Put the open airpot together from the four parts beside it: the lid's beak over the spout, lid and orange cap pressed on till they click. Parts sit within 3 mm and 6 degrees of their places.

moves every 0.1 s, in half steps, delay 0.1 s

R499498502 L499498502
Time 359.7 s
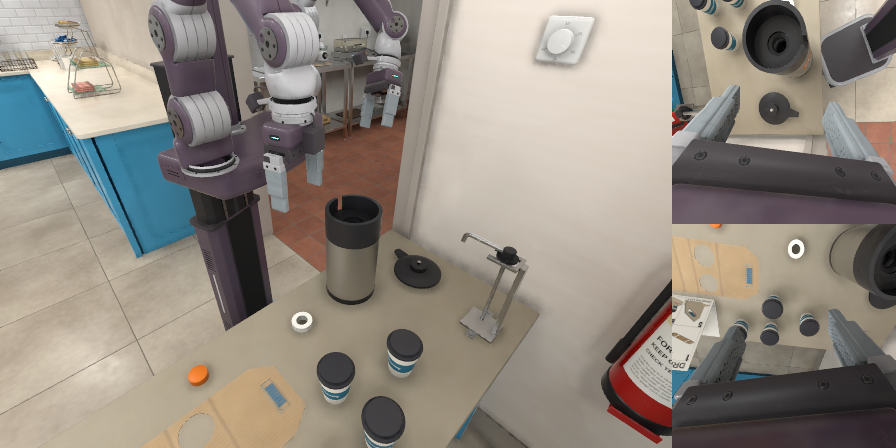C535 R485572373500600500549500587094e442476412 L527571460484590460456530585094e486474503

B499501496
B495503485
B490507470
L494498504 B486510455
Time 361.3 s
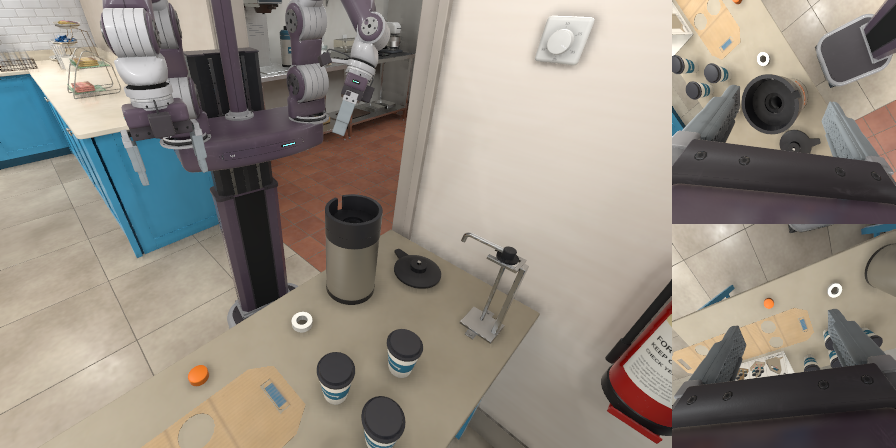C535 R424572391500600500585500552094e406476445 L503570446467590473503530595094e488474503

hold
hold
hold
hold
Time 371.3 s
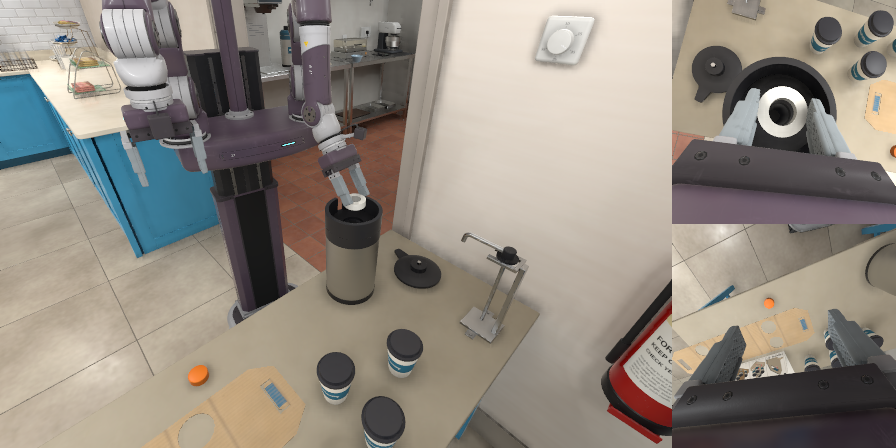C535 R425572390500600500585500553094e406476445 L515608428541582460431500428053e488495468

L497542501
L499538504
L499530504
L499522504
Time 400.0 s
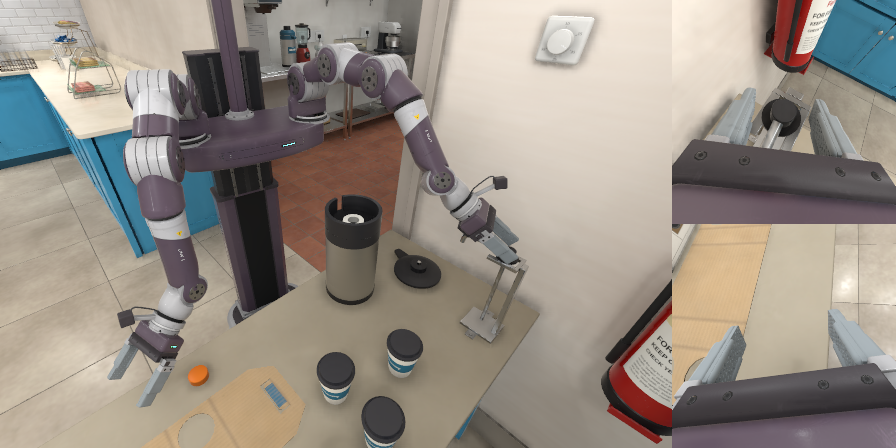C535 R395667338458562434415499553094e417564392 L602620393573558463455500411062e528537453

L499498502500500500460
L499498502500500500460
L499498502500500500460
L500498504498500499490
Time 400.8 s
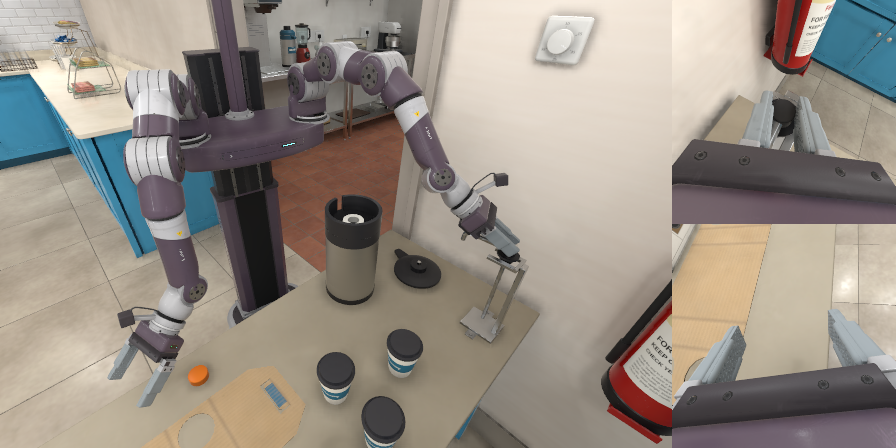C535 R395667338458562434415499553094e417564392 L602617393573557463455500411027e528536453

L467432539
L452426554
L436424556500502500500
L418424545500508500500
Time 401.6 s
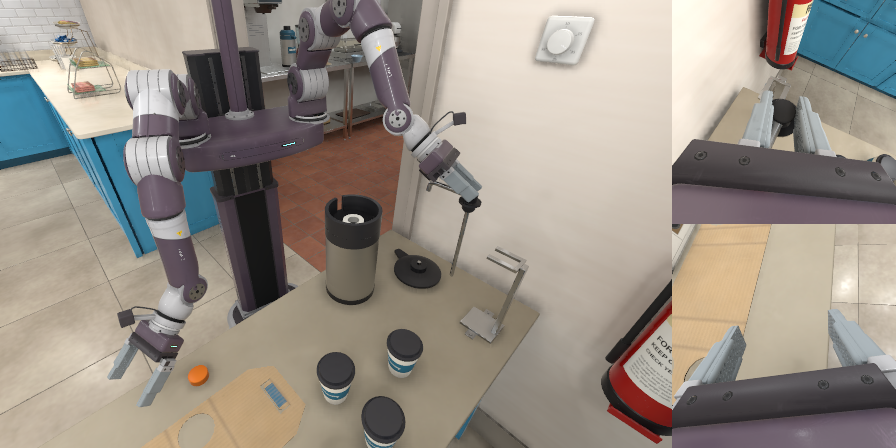C535 R395667338458562434415499553094e417564392 L572587404569557456447500415027e508499467

L390436484500514500500
L389436481499514502500
L390438480499514502500
L390438478500514500500
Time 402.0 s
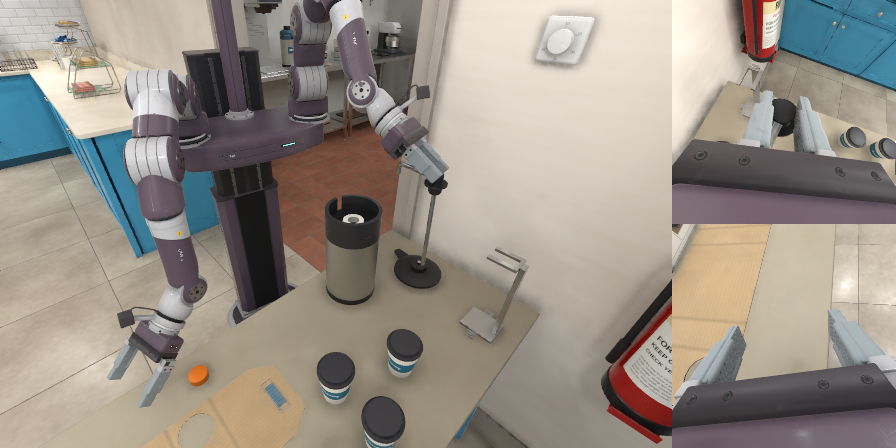C535 R395667338458562434415499553094e417564392 L549574400565557450439500421027e495489473

L389440475502514501500
L387438474501514503500
L390440473499514502500
L390440473500514500500
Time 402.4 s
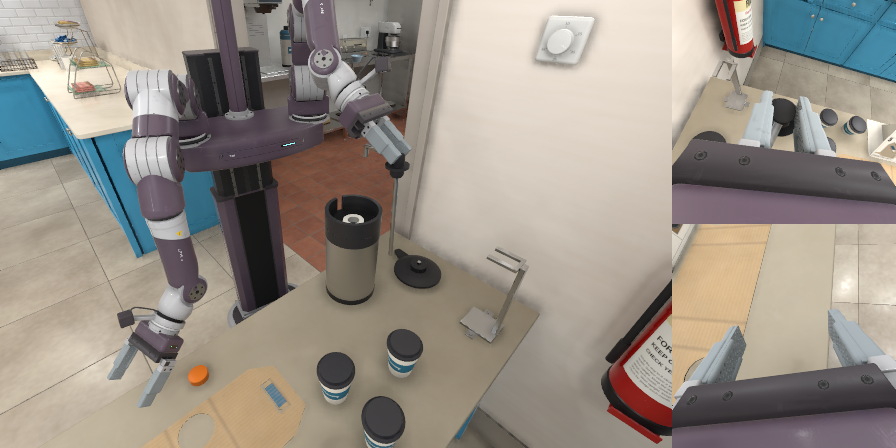C535 R395667338458562434415499553094e417564392 L527561394560557444431500427027e485482479

L392440474500514500500
L393442477501514503500
L403446478501512503500
L419454481499510502500
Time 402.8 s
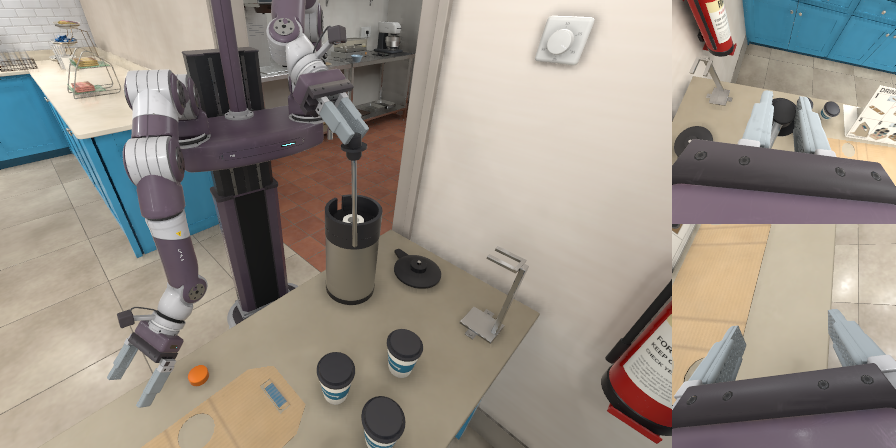C535 R395667338458562434415499553094e417564392 L506550388555558439425501433027e478479483

L437464486500508500500
L454474490500506500500
L472484495499504502500
hold
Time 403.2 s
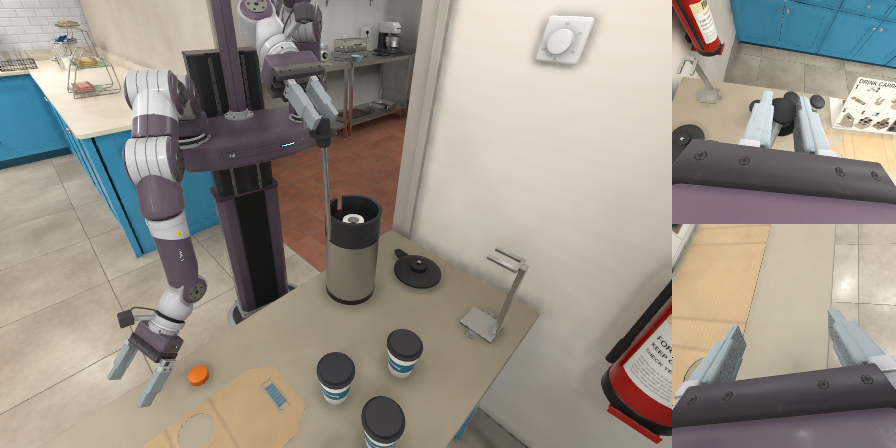C535 R395667338458562434415499553094e417564392 L495544385552558437423500437027e475479483

L499496504500502500500
hold
hold
B497502503
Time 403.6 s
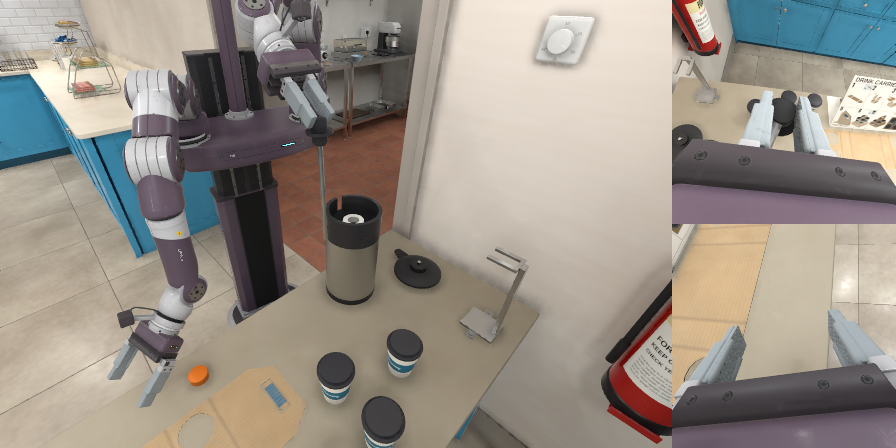C535 R395667338458562434415499553094e417564392 L495544385551558437422500437027e475479484

B488508513
B475517526
B464525538
B457529545
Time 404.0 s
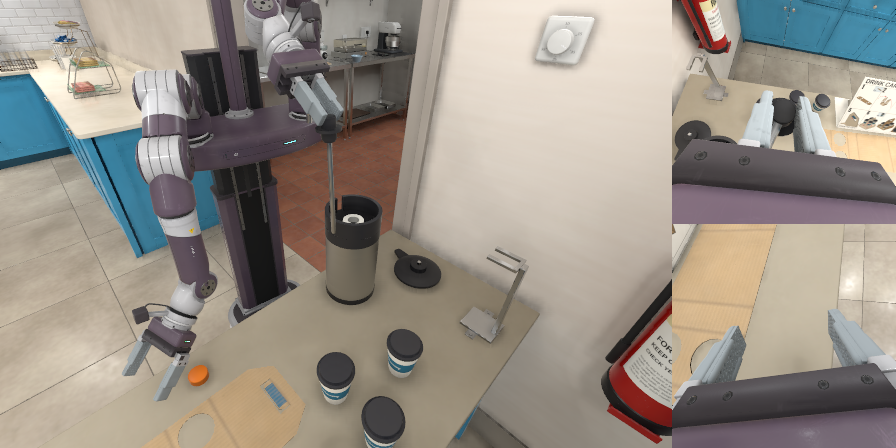C535 R406668346462562431412499548094e425563402 L503545399555558440426501432027e477478498

B457529545
B464524538
B476516526
B489507512
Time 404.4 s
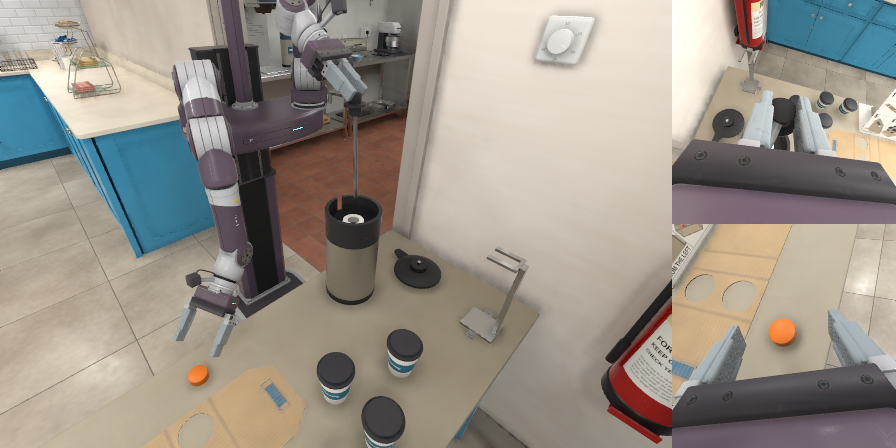C535 R424666364470561427407500538094e435564419 L514543429561557446434500425027e477479520

hold
hold
hold
hold
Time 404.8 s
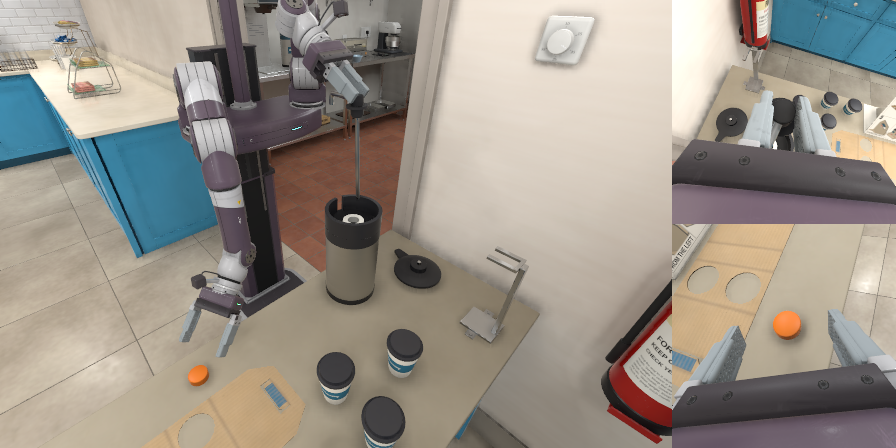C535 R424668362470562427407499537094e436564420 L514545426562558447434501424027e477479520

hold
hold
hold
hold
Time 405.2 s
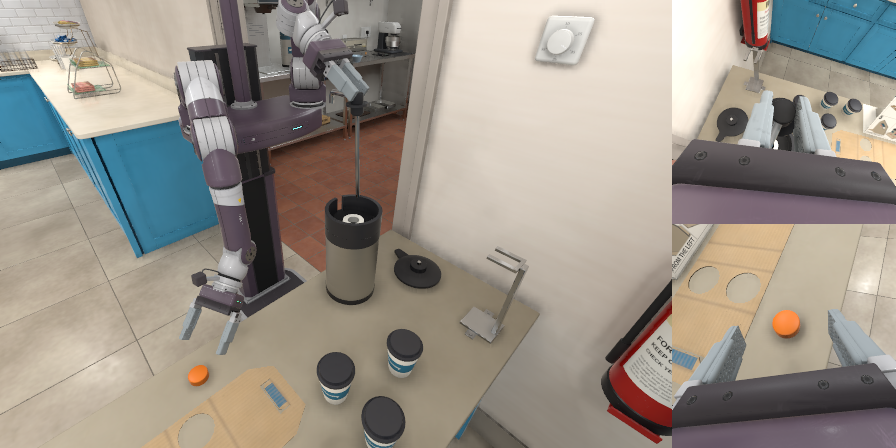C535 R424667363470562427407500537094e436564420 L514544428562558447434500425027e477479521

hold
hold
L499504508
L497514507499500502500
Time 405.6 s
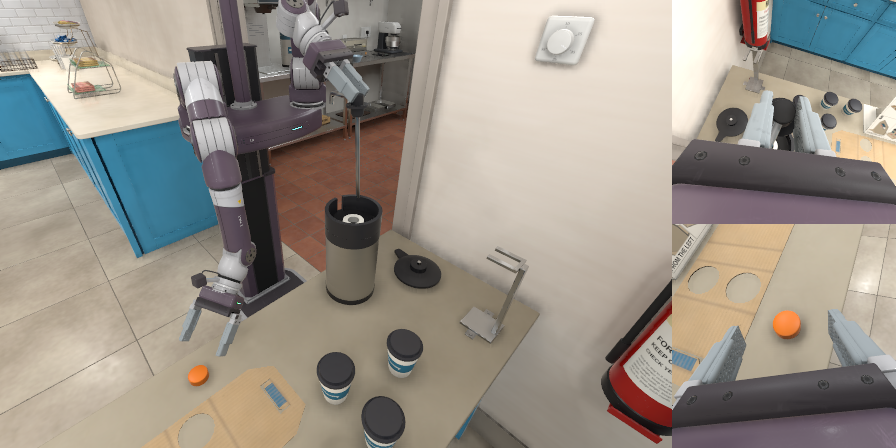C535 R424667363470562427407500537094e436564420 L514545428562558447434500424027e477479521

L496526505
L498536506501500503500
L499546504
L500554504
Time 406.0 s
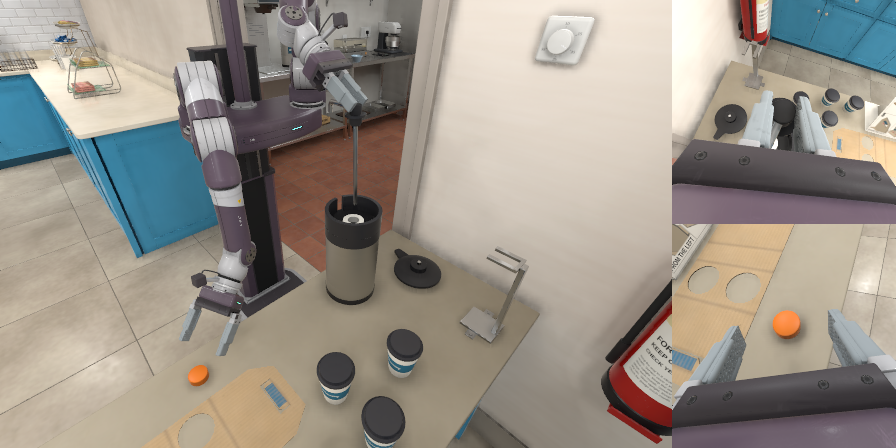C535 R424667363470562427407500537094e436564420 L513552428561559447435500424027e477480518

L499564502
L499574502
L499586502
L501594503
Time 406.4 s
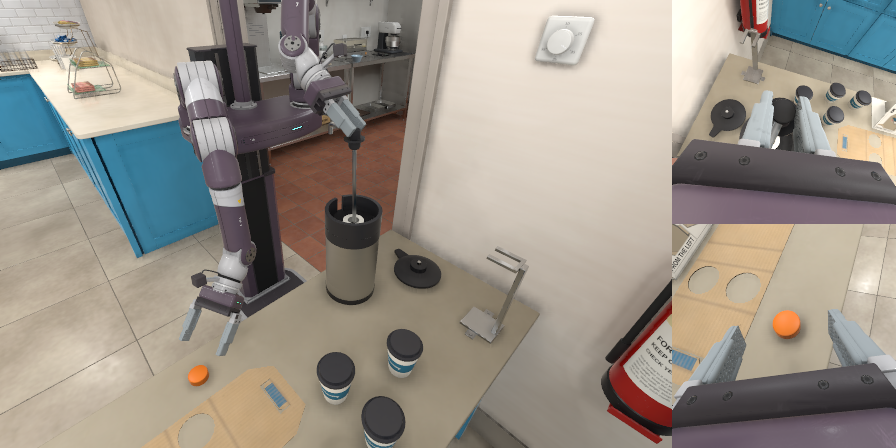C535 R424667363470562427407500537094e436564420 L513568428561559447435500424027e477486510

L501596503
L499598502
L499594504
L499586504
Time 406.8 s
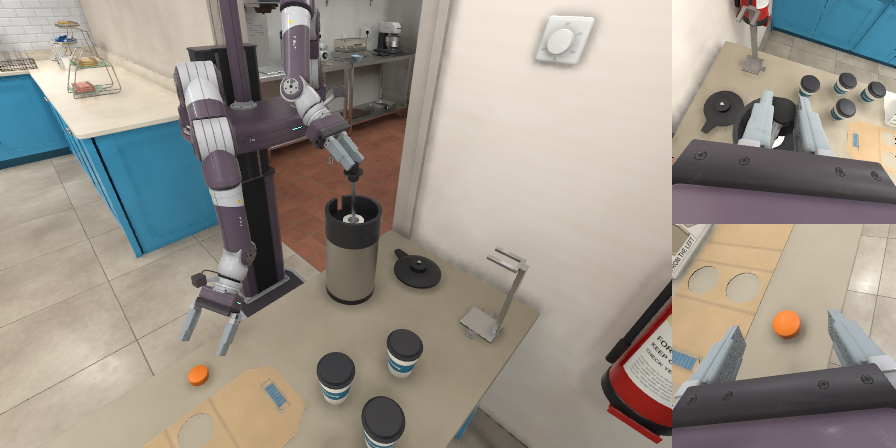C535 R424667363470562427407500537094e436564420 L513588428561559448435500424027e477497499

L499574504
L499566502
L501554503
L500544504
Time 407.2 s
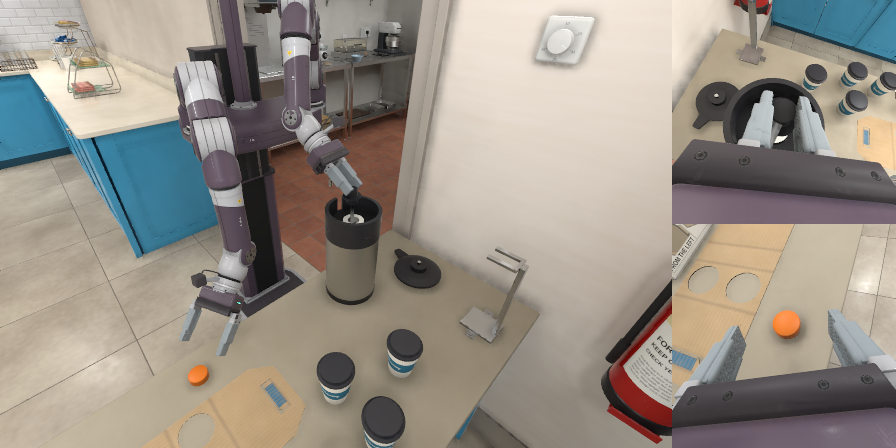C535 R424667363470562427407500537094e436564420 L513603428561560448435500424027e477507491

L499534504497500501500
L499528504
hold
L501504503
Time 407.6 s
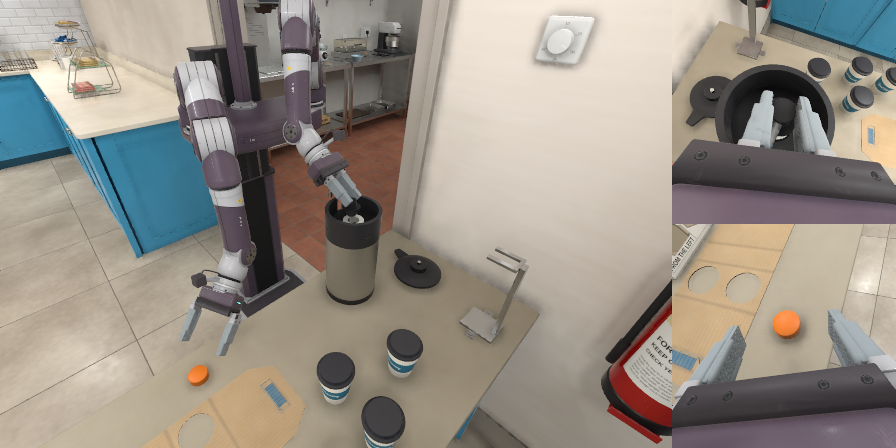C535 R424667363470562427407500537094e436564420 L513609428561559447435499424027e477512489

hold
L500498504
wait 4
L502498505
hold
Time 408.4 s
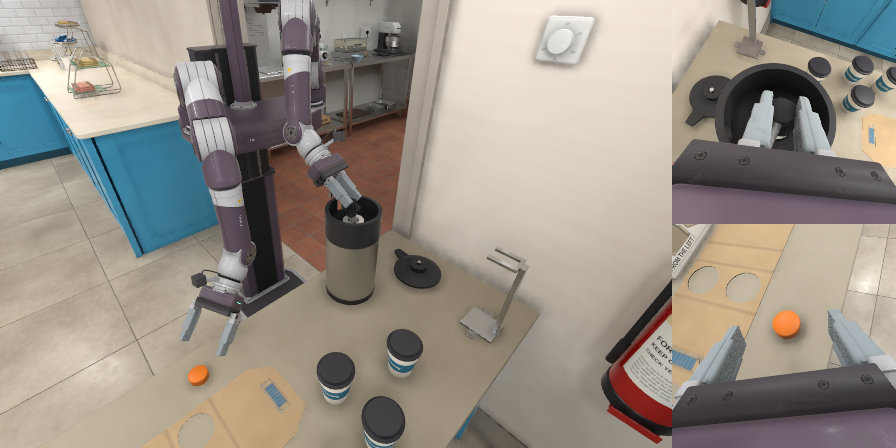C535 R424667363470562427407500537094e436564420 L513609428561559447435499424027e477512489

hold
hold
L502498501
L505500498
L508502497
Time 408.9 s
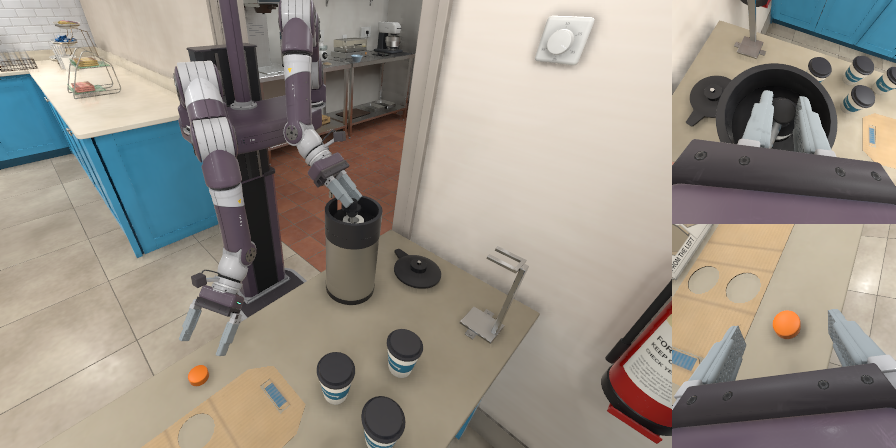C535 R424667363470562427407500537094e436564420 L514609428561559447435499424027e478512488

L504504500
L501508503
L499510504
L499510502
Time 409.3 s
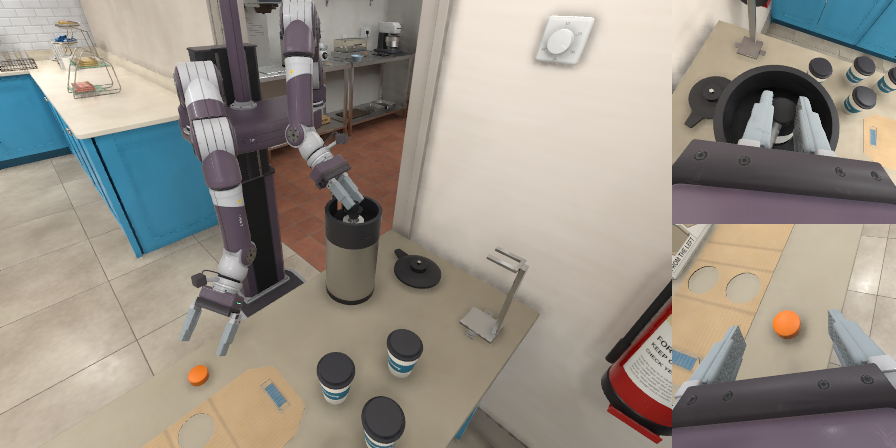C535 R424667363470562427407499537094e436564420 L515611427561559447435499424027e478514488

L499510502
L501510503
L500510504
L500510504
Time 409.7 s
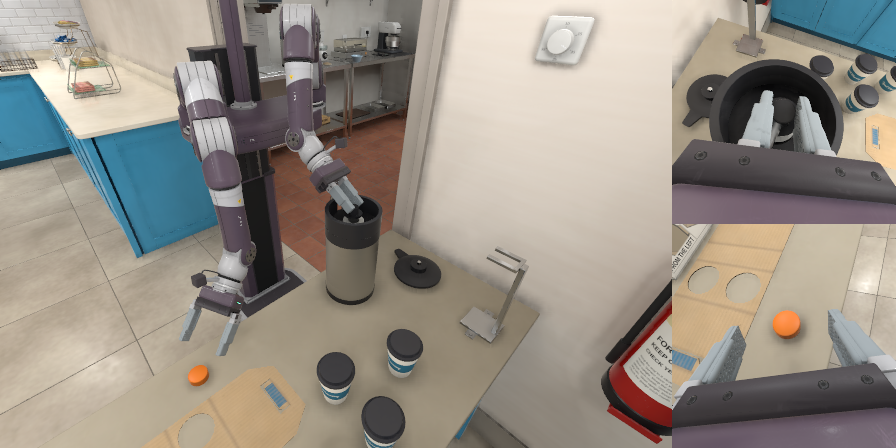C535 R424667363470562427407500537094e436564420 L515613427561559447435499424027e478516486

L499510502
L499508502
L499508502
L500510504
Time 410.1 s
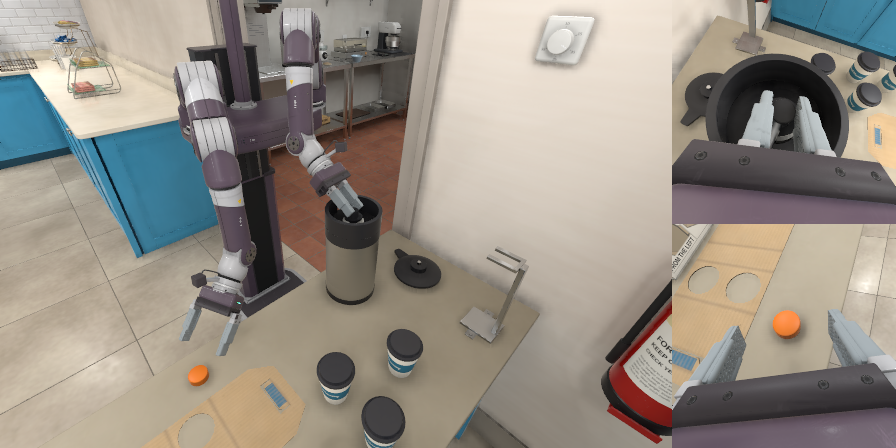C535 R424667363470562427407500537094e436564420 L515616427561559447435499424027e478518486

L500510504
L501508503
L499508502
L500498504
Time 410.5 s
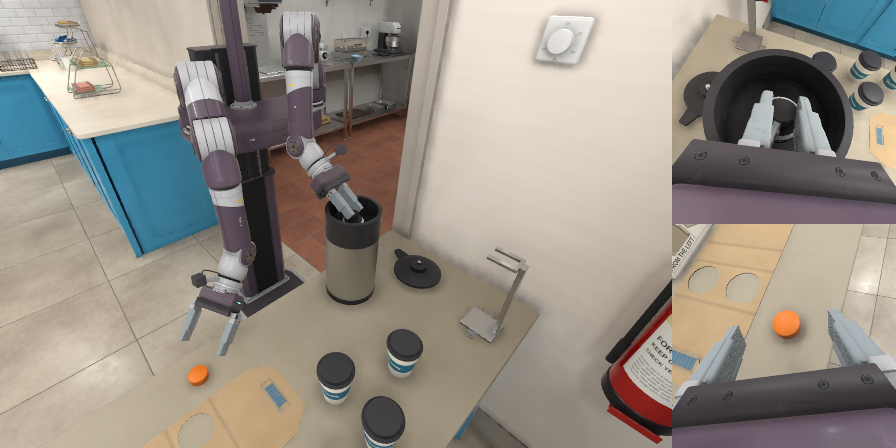C535 R424667363470562427407500537094e436564420 L515617427561559447435500424027e478519485

hold
hold
hold
hold
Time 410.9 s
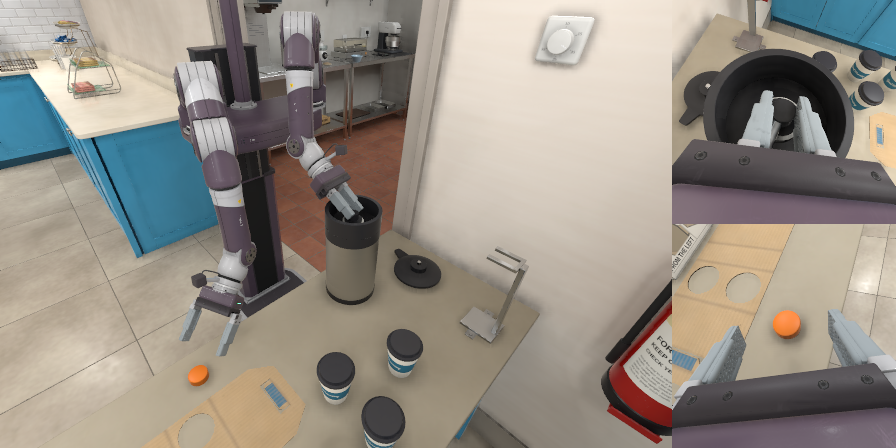C535 R424667363470562427407499537094e436564420 L515617427561559447435499424027e478519485

hold
L499498502500500500529
hold
hold
hold
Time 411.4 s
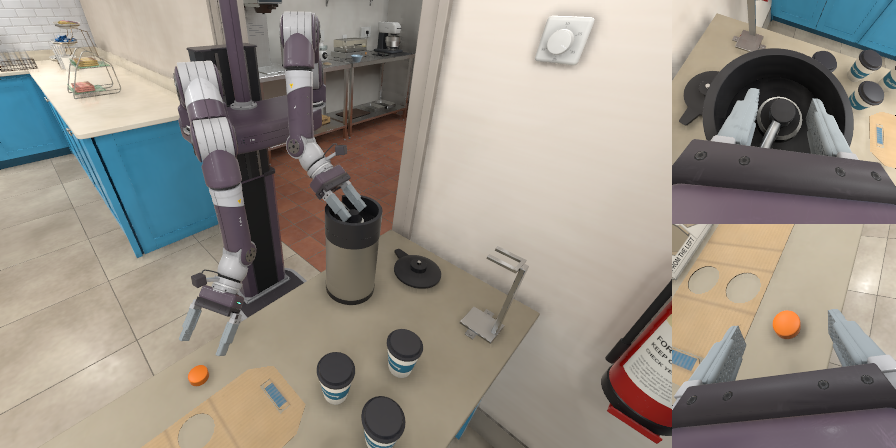C535 R424667363470562427407500537094e436564420 L515617427561559447435499424056e478519485

R497496501500496500500 L500488504
R494496500501488503500 L500470504
R493496497499482502500 L511452511497496501500
R491498496498480499500 L530440527491490505500
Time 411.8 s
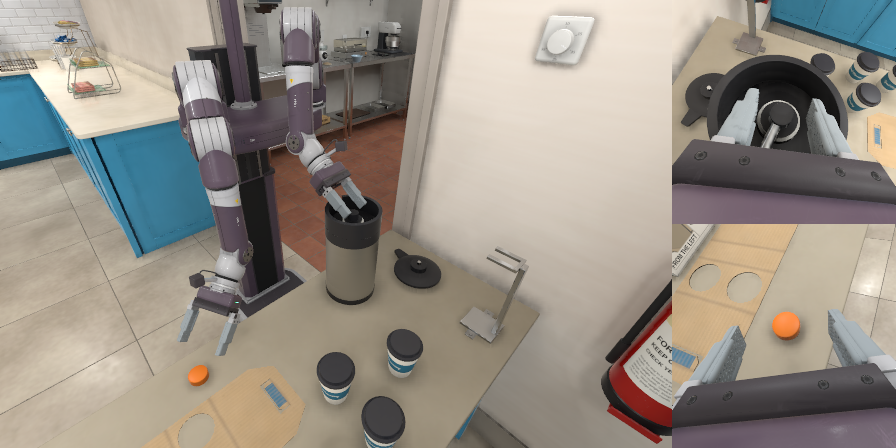C535 R423667362474562426405498532094e434563420 L515614427561559447435499424056e478517486

R494496500497486497500 L556442548486480509500
R497496501499492497500 L579456566483472510500
L595482579485470511500
L598508582490472509500
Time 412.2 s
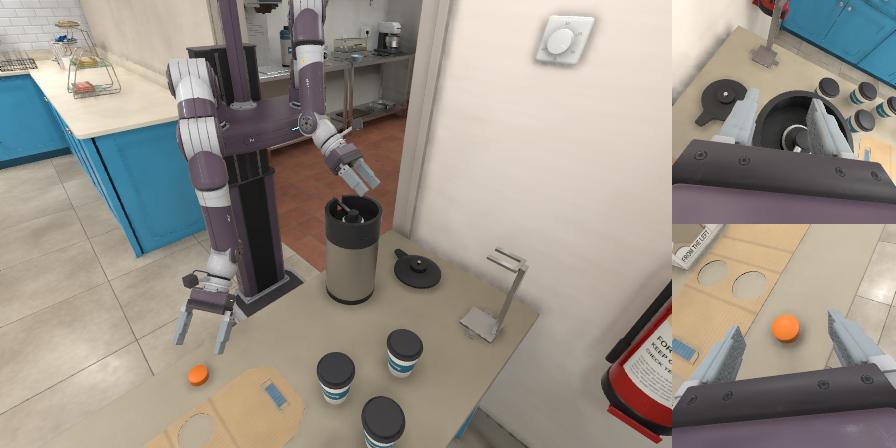C535 R422667362481561423403500524094e430563419 L529603440565558452450486415056e486506496

R501498503 L595532581498476506500
L588554576503482503500
L579574566508488501500
L570592556511496500500
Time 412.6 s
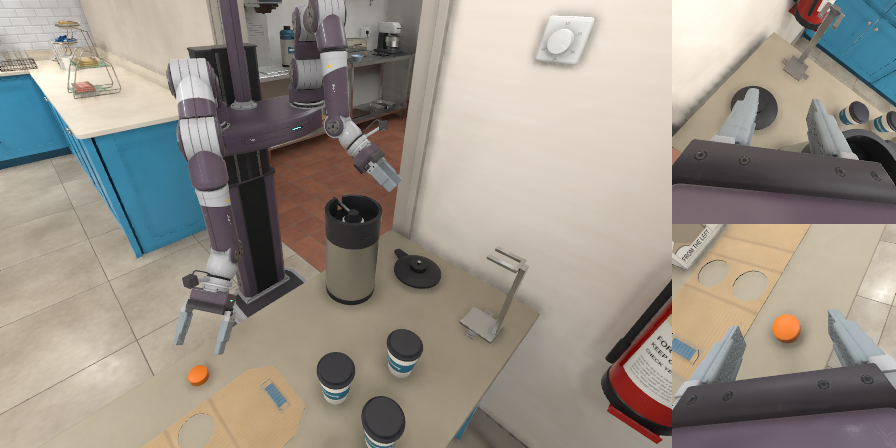C535 R422667362481562423403500524094e429563419 L547613454569561461462485409056e499512497

L555604539512504498500
L538614517512512496500
L521620496511518494500
L507620481509524493500
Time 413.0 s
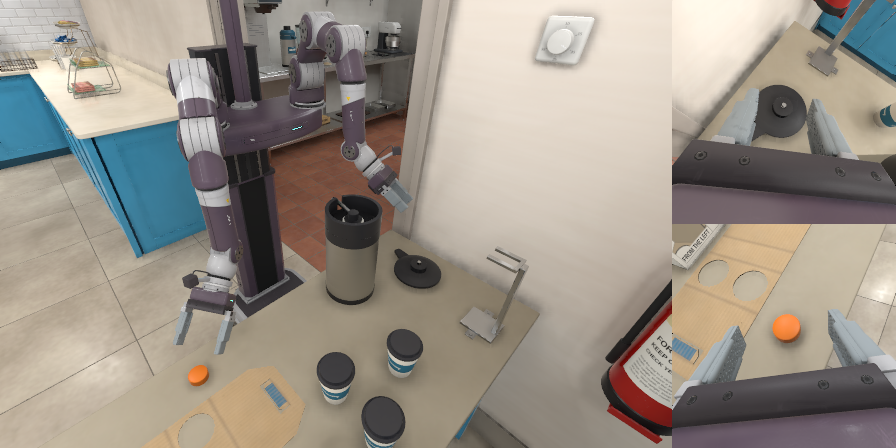C535 R422667362481562423403500524094e429563419 L556636458568563461455494411056e509532493

L500612474507526492500
L497598471505524493500
L499576476502518494500
L503552482501510496500
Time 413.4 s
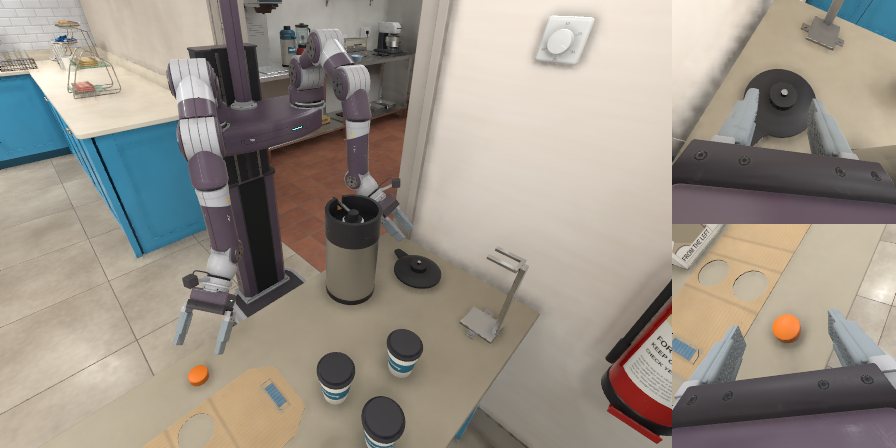C535 R422667362481562423403500524094e429563419 L557657452564561454442500419056e512553490

L504530489
Le484526535
hold
hold
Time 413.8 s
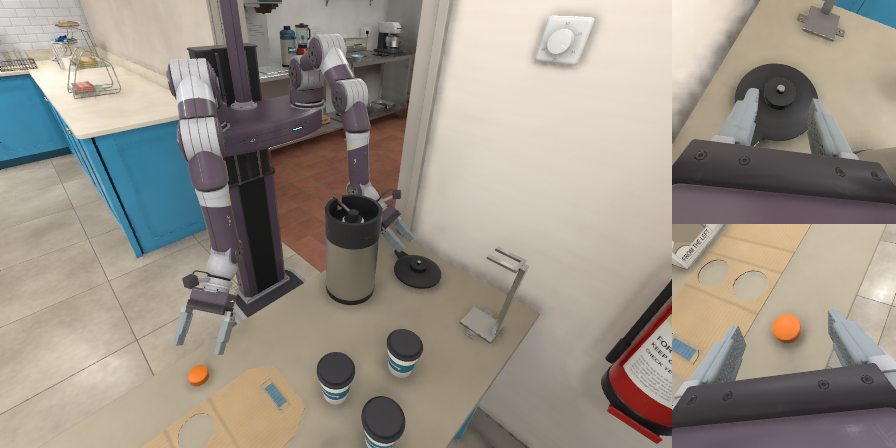C535 R422667362481562423403500524094e429563419 L557661450564561453440500420056e510559494

hold
L501500503
hold
hold
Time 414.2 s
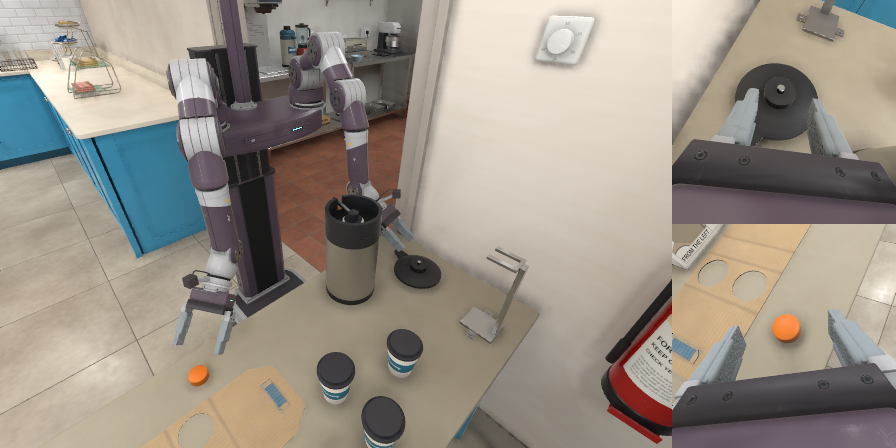C535 R422667362481562423403500524094e430563419 L557661450564561453440500420056e510559494

R501496503 L501500503
hold
hold
R501498503
L499498502
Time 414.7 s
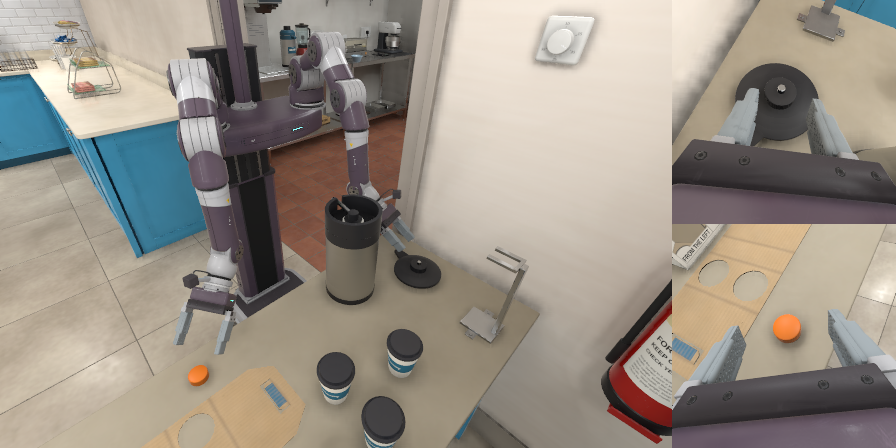C535 R422667362481562423403500524094e430563419 L558661450564561453440500420056e510559494

L500500500500502500528
L505506498
L513514494
L522524489
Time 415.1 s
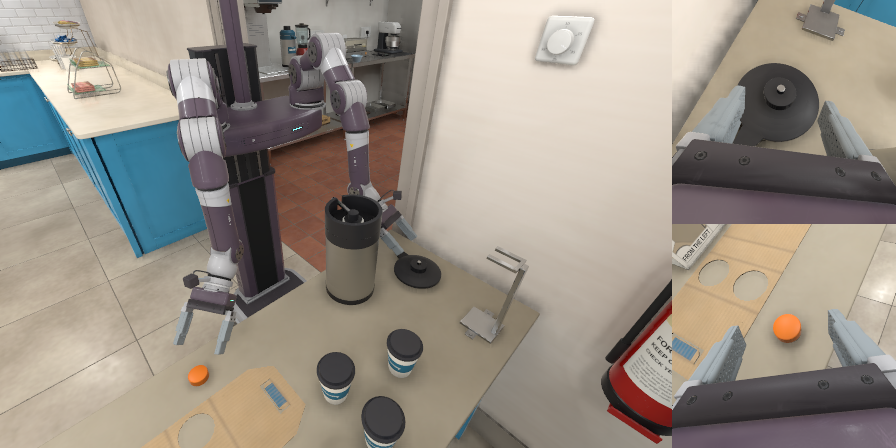C535 R422667362481562423403500524094e430563419 L559663449563561453440500420084e511561494

L526530484
L532534480
L534536479
L529534481
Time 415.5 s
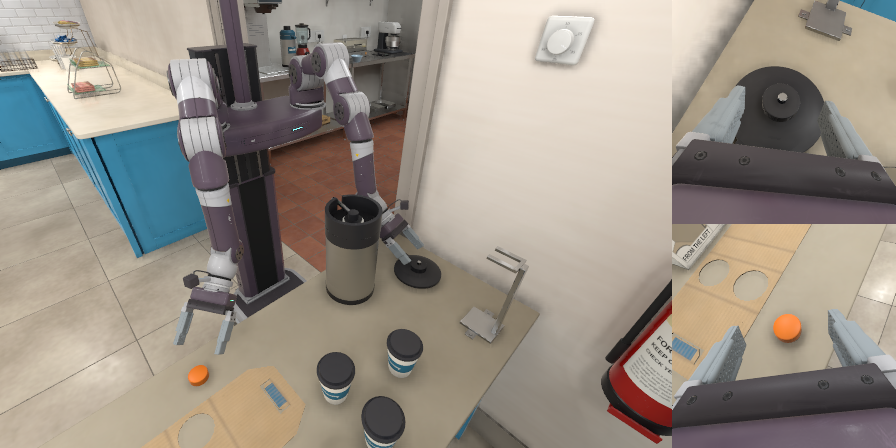C535 R422667362481562423403500524094e430563419 L565670445563561453440501420084e514570494

L524530484
L514522491
L508516497
L502508501
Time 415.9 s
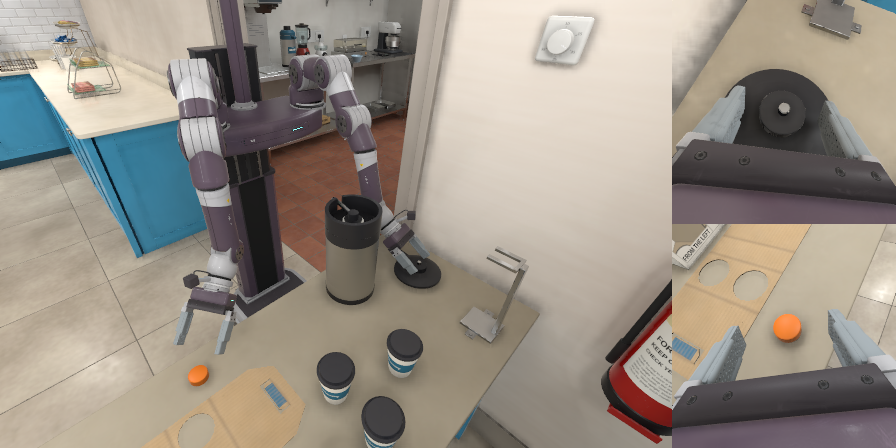C535 R422667362481562423403500524094e430563419 L569676442563561453440500420084e515578495

hold
hold
hold
hold
L499498502499500502460
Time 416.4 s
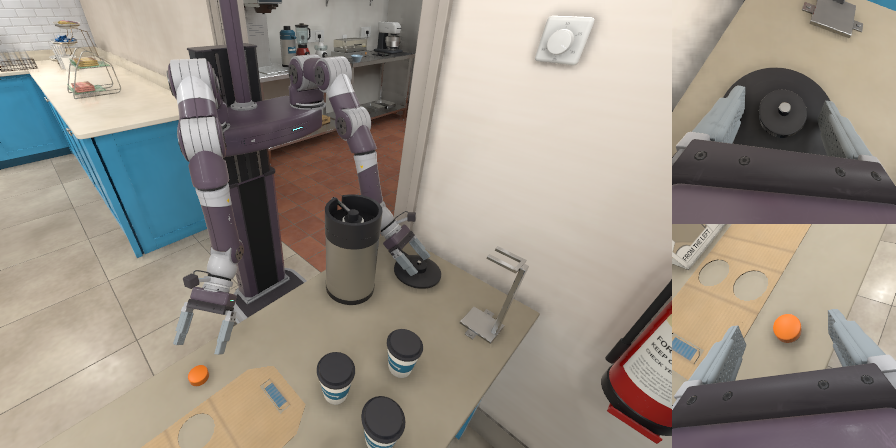C535 R422667362481562423403500524094e430563419 L569676442563561452440500420084e515578495

L499498502499500502460
L501498503500500500460
L501498503500500500490
L501490503500500500490
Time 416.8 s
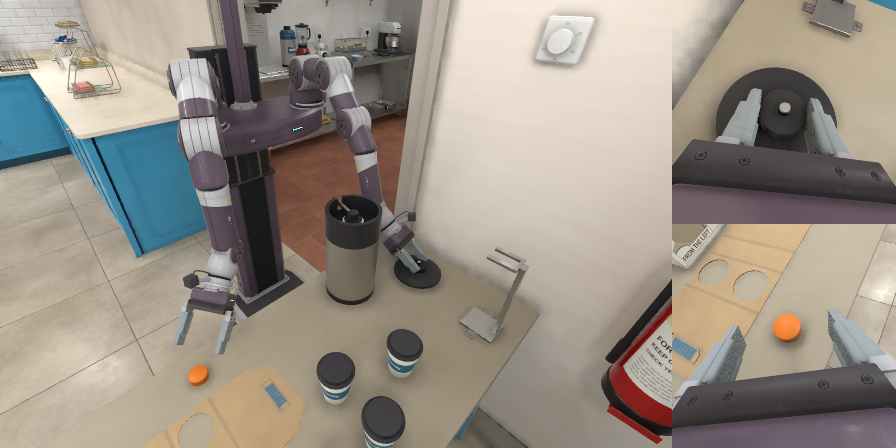C535 R422667362481562423403500524094e430563419 L569676442563562452440500420050e515578495

L499474502500498500490
L502450501
L504428501
L504406501
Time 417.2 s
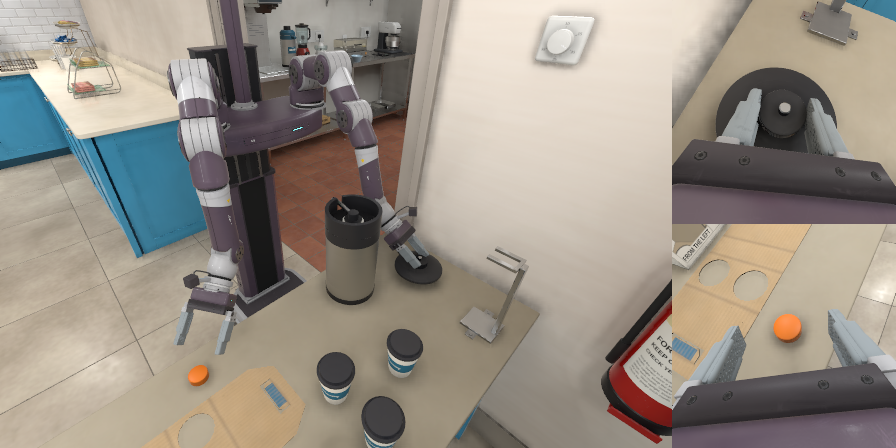C535 R423667362481561423403500524094e430563419 L569670442563562453440500420050e515573494

L504388501498498499500
L504376501
L501370503
L497366501501496498500
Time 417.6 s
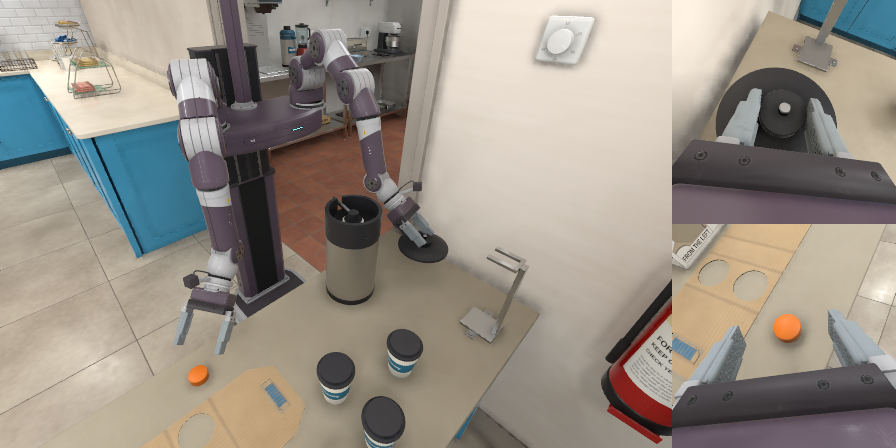C535 R422667362481561423403500524094e430563419 L569644442563562453441499420050e515546495

L489368500
L482368497500496500500
L474370496
L463374496
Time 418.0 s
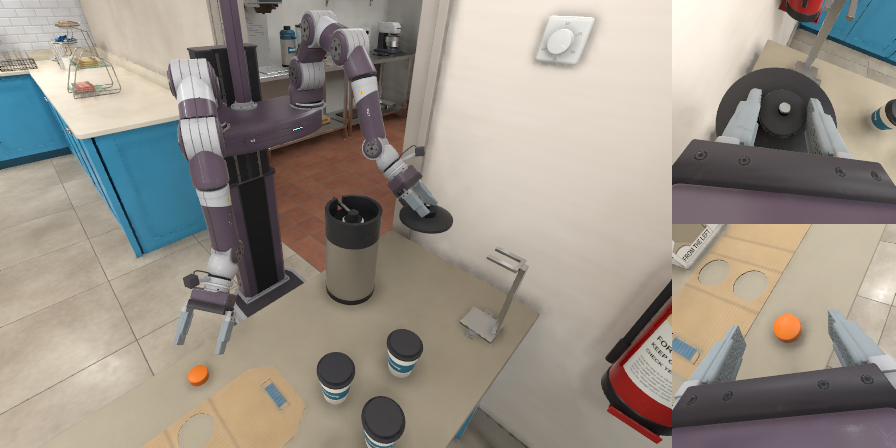C535 R422667362481561423403500524094e430563419 L566617442564562454442500418050e508522500

L449380493500498500500
L434390488500496500500
L414406483500496500500
L399432479
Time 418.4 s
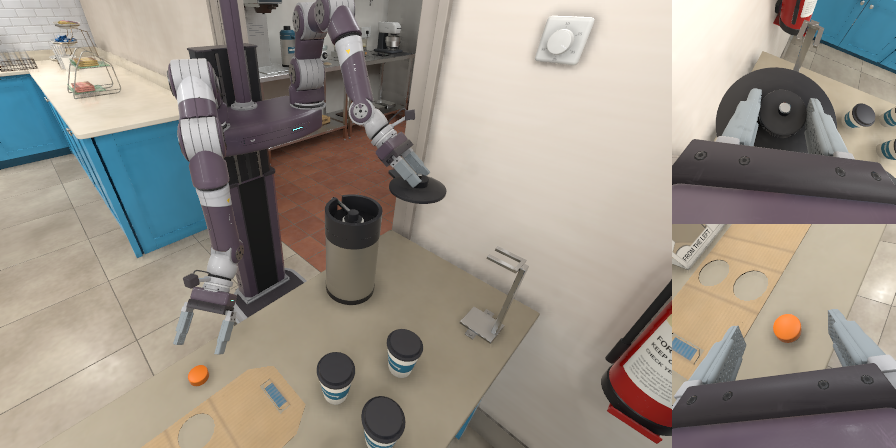C535 R422667362481561423403500524094e430563419 L553595439565562456444500417050e497505504

L384460473500498500500
L381490470
L382516468499498502500
L398532470499498502500
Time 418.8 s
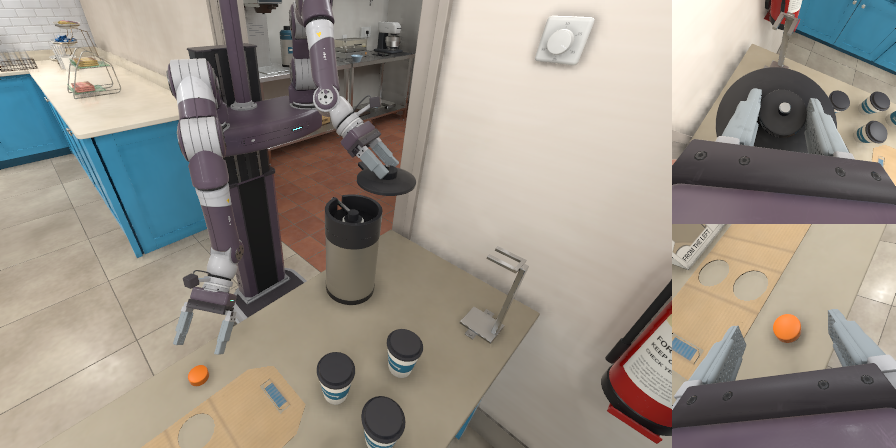C535 R422667362481562423403500524094e430563419 L529592433566561457445500416050e484502501

L415536475
L440534483
L461530491
L479520498
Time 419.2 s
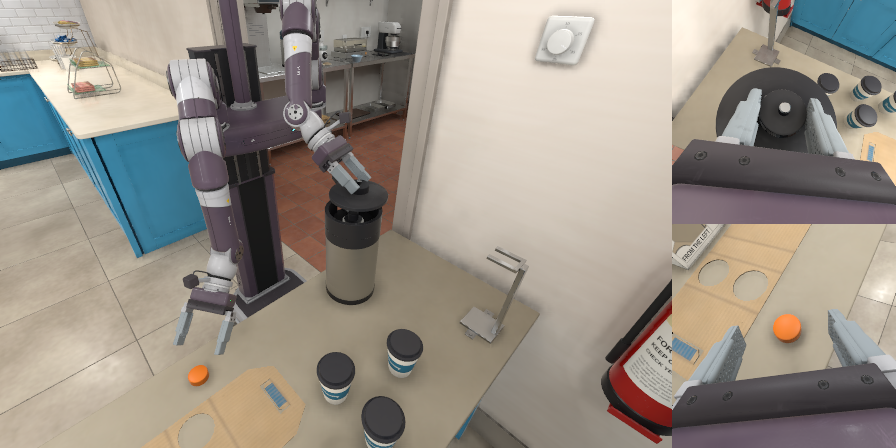C535 R422667362481562423403500524094e430563419 L516599428566561457446500416050e477507494

L491508501
hold
hold
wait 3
L499498502499498497500
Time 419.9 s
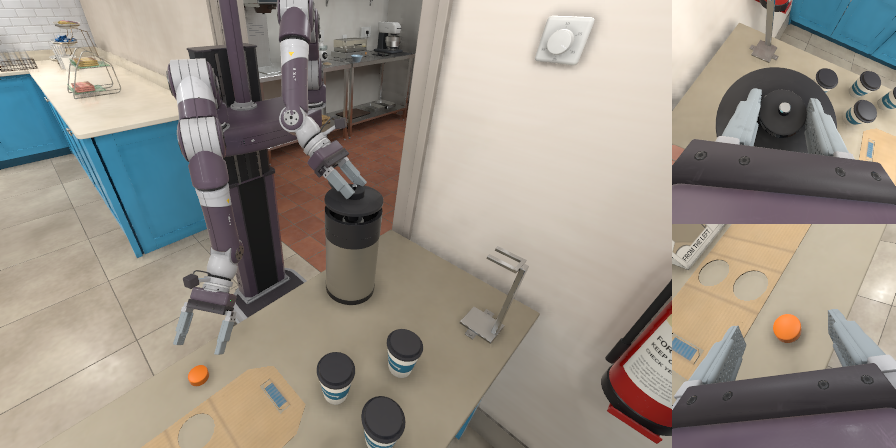C535 R422667362481562423403500524094e430563419 L515601428566561457446500416050e476508494

L500500500
L500504500499500497500
L499508502
L500510504
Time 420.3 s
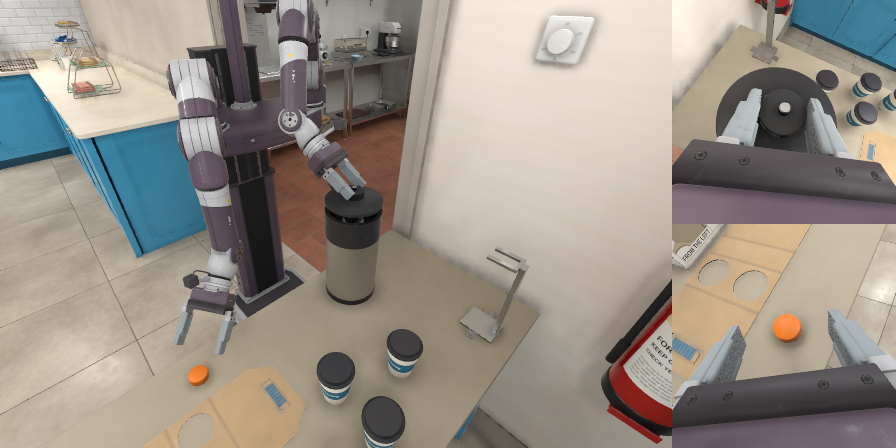C535 R422667362481562423403500524094e430563419 L515602427567560457446500416050e476510493

L500510504
L500510504
L499510504
L499508502
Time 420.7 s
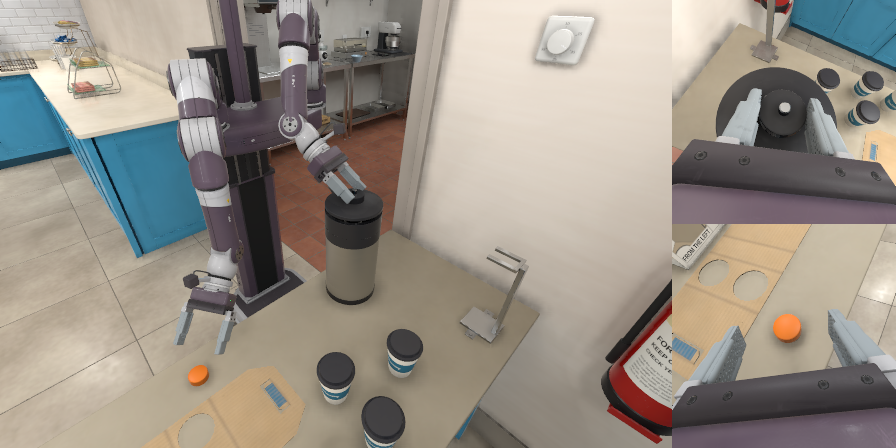C535 R422667362481562423403500524094e430563419 L515604427567560457446500416050e476512492

L501508503
L500508504
L500508504
L499508504
